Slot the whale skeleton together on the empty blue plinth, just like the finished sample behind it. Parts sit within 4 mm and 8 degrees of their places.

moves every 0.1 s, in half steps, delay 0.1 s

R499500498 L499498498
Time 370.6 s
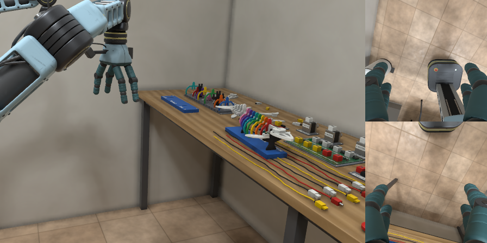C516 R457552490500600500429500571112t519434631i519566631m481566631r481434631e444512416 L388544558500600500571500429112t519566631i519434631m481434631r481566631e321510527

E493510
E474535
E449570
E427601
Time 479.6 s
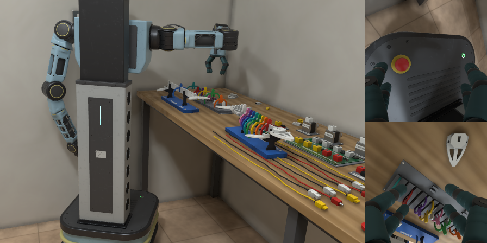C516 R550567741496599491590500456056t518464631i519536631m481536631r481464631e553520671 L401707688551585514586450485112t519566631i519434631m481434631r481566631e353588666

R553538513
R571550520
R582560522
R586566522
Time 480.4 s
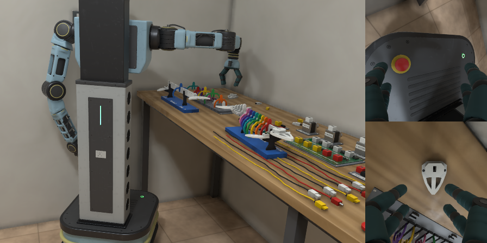C516 R574586748495599490590500456056t518464631i519536631m481536631r481464631e551523682 L401707688551585514586450485112t519566631i519434631m481434631r481566631e353588666

R511532502
R504518499
hold
hold
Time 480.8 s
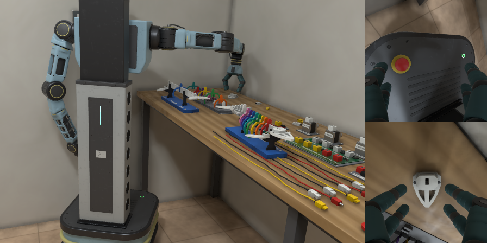C516 R576591748496599490590500456056t518464631i519536631m481536631r481464631e550525683 L401707688551585514586450485112t519566631i519434631m481434631r481566631e353588666

R497498499
hold
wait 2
R499510498t500505500i500495500m500495500r500505500
R499522496501500502500
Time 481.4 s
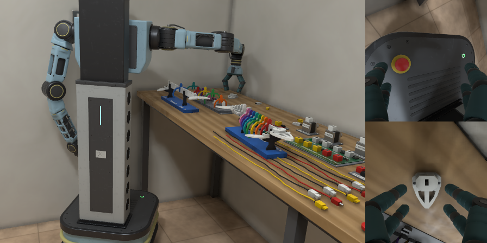C516 R576592748496599491590500456055t518465631i519536631m481536631r481464631e550525683 L401707688551585514586450485112t519566631i519434631m481434631r481566631e353588666

R499534496t500505500i500495500m500495500r500505500
R499534496t500505500i500495500m500495500r500505500
R499524498t500505500i500495500m500495500r500505500
Rt500505500i500495500m500495500r500505500
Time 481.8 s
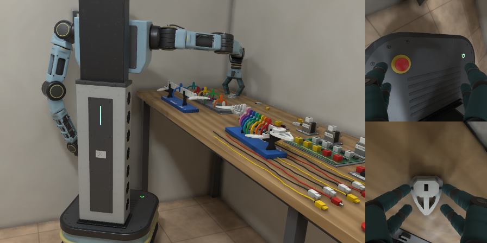C516 R577597748495599490590500456044t518470631i519531631m481531631r481469631e550526684 L401707688551585514586450485112t519566631i519434631m481434631r481566631e353588666

Rt500505500i500495500m500495500r500505500
Rt500505500i500495500m500495500r500506500
Rt500499500i500494500m500494500r500506500
Rt500499500i500499500m500494500r500506500
